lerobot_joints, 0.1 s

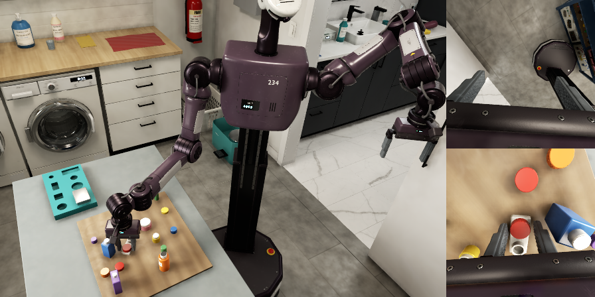R joints 11 4 23 78 24 -90 124, 464 -419 34, 1 1 -100, 14 -99 0, 40. L joints 23 135 -16 120 -77 41 109, 309 451 451, 0 0 -100, 0 -100 0, 110. Torso joints 912. Base. Camera 1217 -49 1085, -80 -5 -60, -10 99 5
{"right_j1.pos": 11.2, "right_j2.pos": 4.1, "right_j3.pos": 22.7, "right_j4.pos": 78.2, "right_j5.pos": 24.5, "right_j6.pos": -89.8, "right_j7.pos": 124.4, "right_grip.pos": 36, "left_j1.pos": 22.5, "left_j2.pos": 135.0, "left_j3.pos": -16.4, "left_j4.pos": 120.0, "left_j5.pos": -77.1, "left_j6.pos": 41.1, "left_j7.pos": 109.1, "left_grip.pos": 100, "t1.pos": 912.0, "forward.pos": 0.0, "left.pos": 0.0, "turn_left.pos": 0.0}

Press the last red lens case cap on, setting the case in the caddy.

{"right_j1.pos": 11.1, "right_j2.pos": 5.0, "right_j3.pos": 21.1, "right_j4.pos": 80.0, "right_j5.pos": 25.5, "right_j6.pos": -92.1, "right_j7.pos": 125.3, "right_grip.pos": 36, "left_j1.pos": 22.6, "left_j2.pos": 135.0, "left_j3.pos": -16.4, "left_j4.pos": 120.0, "left_j5.pos": -77.1, "left_j6.pos": 41.1, "left_j7.pos": 109.1, "left_grip.pos": 100, "t1.pos": 912.0, "forward.pos": -0.2, "left.pos": 0.1, "turn_left.pos": 0.0}
